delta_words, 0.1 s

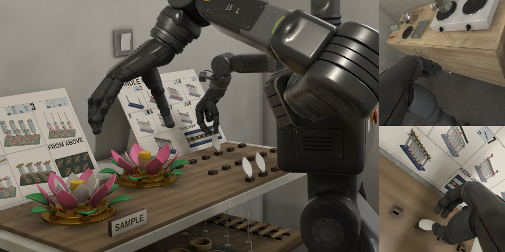R 63 409 2040, 22 96 -18, -74 28 61, 15, tips 15 32 124, 24 62 126, 6 62 126, -10 40 66, -22 39 59. L -95 187 1003, 0 100 0, 99 0 17, 96, tips 15 12 123, 21 -106 124, 4 -106 125, -13 -107 122, -28 -104 102. Base. Camera 504, 0 19 98, 100 3 0

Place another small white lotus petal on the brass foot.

R right 4 down 12 near 3 tipleft 1t500499500i500499500m500500500r500500500l501501499 L right 0 B500500500
